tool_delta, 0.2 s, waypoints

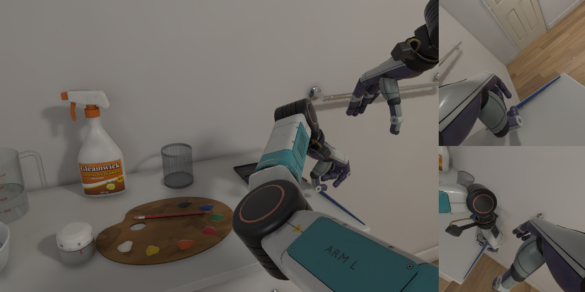R 310 212 622, 0 100 0, -36 0 93, 93, tips 15 -10 122, 21 103 119, 4 105 123, -13 105 119, -28 101 98. L 261 409 669, 0 100 0, -92 0 -40, 6, tips 18 -30 104, 18 -66 105, 6 -36 87, -9 -31 78, -18 -32 70. Camera 435, 0 40 92, 100 1 0

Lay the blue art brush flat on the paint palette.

R500500500 L500500517501501499500t500500500i500500500m500500500r500499499l500500500
